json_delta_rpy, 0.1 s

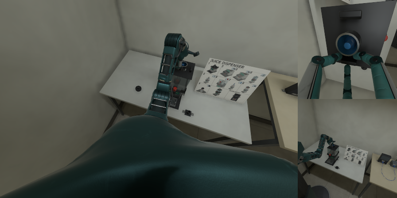R 588 -269 318, 22 -13 -97, -50 84 -23, 34, tips 0 -25 152, 22 13 153, -22 12 152. Base. Camera 94 -10 792, 47 -7 -88, -15 -99 0

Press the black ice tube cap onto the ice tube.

{"arm": {"position": {"x": 0.1, "y": 1.0, "z": 10.0}, "grip": 0.26}}
